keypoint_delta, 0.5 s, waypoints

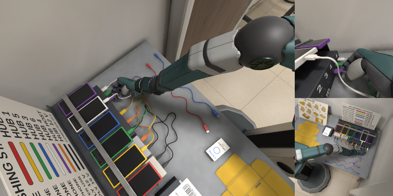R -188 681 240, -66 61 -43, -53 2 85, 3, tips 12 34 124, 16 58 127, 7 45 62. Base. Camera 719, -5 95 31, 100 5 0

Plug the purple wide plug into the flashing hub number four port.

R505511497480475499486476492t505520493i504476490m500500500 B500500500
